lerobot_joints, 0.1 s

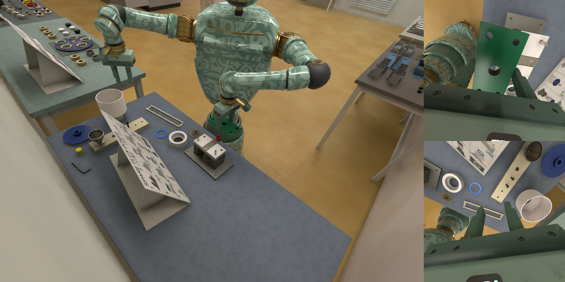R joints 126 73 -105 109 144 -122 63, 429 -391 327, 0 0 -100, 26 -97 0, 38. L joints 105 20 -105 111 -115 90 -60, 401 43 186, -1 0 -100, 83 -55 -1, 69. Torso joints 307. Base. Camera 1089 104 792, -68 -11 -73, -23 97 7
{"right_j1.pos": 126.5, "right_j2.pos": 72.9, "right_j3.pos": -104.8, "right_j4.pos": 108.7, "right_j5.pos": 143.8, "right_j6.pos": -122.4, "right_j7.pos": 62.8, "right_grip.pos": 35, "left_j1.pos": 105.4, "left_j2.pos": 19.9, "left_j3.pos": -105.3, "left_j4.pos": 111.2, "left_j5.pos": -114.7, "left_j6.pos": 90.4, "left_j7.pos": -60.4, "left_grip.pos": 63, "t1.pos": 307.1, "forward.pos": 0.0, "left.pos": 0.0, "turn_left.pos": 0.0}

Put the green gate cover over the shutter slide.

{"right_j1.pos": 126.5, "right_j2.pos": 73.0, "right_j3.pos": -104.8, "right_j4.pos": 108.7, "right_j5.pos": 143.8, "right_j6.pos": -122.4, "right_j7.pos": 62.7, "right_grip.pos": 35, "left_j1.pos": 104.9, "left_j2.pos": 19.2, "left_j3.pos": -105.0, "left_j4.pos": 110.4, "left_j5.pos": -115.3, "left_j6.pos": 90.5, "left_j7.pos": -57.6, "left_grip.pos": 54, "t1.pos": 307.1, "forward.pos": 0.0, "left.pos": 0.0, "turn_left.pos": 0.0}
